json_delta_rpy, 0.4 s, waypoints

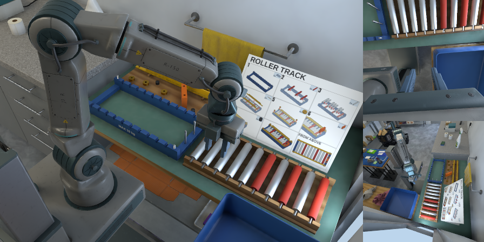R 260 -318 272, 0 1 -100, 1 -100 -1, 36. Base. Camera -247 -539 912, 59 39 -70, 56 -83 1

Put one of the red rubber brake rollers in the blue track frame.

{"arm": {"position": {"x": 104.2, "y": -57.3, "z": -100.7}, "rotation": {"roll": -0.2, "pitch": -0.3, "yaw": 0.2}}}
